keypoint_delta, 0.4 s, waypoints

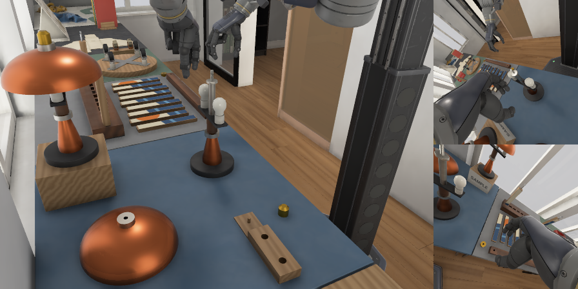R 29 316 1118, 0 100 0, -97 0 -25, 55, tips 15 12 124, 24 81 125, 6 82 125, -10 40 66, -22 40 59. L -61 239 738, 0 100 1, -14 1 -99, 38, tips 16 -20 124, 23 -74 126, 7 -74 125, -10 -41 66, -21 -39 60. Base. Camera 1348, 0 51 86, 100 0 0

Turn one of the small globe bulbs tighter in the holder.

R500500500496500499504500501t500500500i500500500m500500500r500500500l501500500 L461530415528500498473500502t501500500i500500500m500500500r500500500l500500499 B500500500
